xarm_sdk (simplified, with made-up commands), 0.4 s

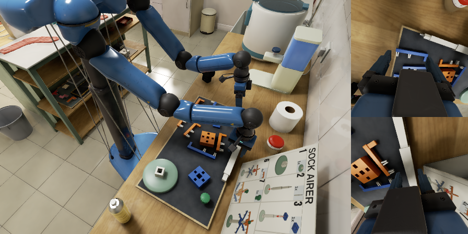R 695 -250 1085, -1 0 -100, 97 -24 -1, 44. L 678 16 1137, 22 -8 -97, -9 -99 6, 94. Base. Camera 571 -745 1832, -19 62 -76, 96 29 0
right.set_servo_cartesian([694.8, -249.6, 1085.2, -179.6, 0.0, 75.9])
right.set_gripper_position(402)
left.set_servo_cartesian([678.1, 15.5, 1137.4, 176.7, -13.2, -4.7])
left.set_gripper_position(850)
base.move(0.0, 0.0, 0.0)

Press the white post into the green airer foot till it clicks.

right.set_servo_cartesian([697.0, -244.7, 1078.8, -180.1, -0.1, 77.3])
left.set_servo_cartesian([677.5, 15.5, 1137.8, 176.7, -13.2, -4.7])
base.move(-0.1, 0.0, 0.0)
